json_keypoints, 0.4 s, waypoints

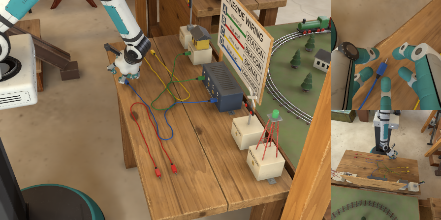R 478 212 66, -18 59 -79, 98 5 -19, 44, tips 0 -30 146, 29 -9 146, 18 24 147, -18 24 146, -29 -9 147. Base. Camera 293 -1124 997, 20 73 -65, 96 -27 0
{"arm": {"points": [499.9, 140.6, 160.4, 446.8, 210.0, 72.2, 509.7, 213.4, 60.3], "thumb": [0.0, -30.0, 146.5], "index": [28.6, -9.0, 146.5], "middle": [17.6, 24.3, 146.6], "ring": [-17.7, 24.4, 146.2], "little": [-28.9, -9.1, 147.0]}, "base": [0.0, 0.0, 0.000]}

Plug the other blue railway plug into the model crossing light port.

{"arm": {"points": [511.7, 147.4, 122.1, 459.1, 217.3, 33.9, 521.9, 219.8, 21.7], "thumb": [0.0, -29.4, 146.3], "index": [28.8, -9.0, 146.5], "middle": [17.5, 24.4, 146.5], "ring": [-18.1, 24.5, 146.7], "little": [-29.4, -9.3, 147.0]}, "base": [-0.1, 0.1, 0.000]}
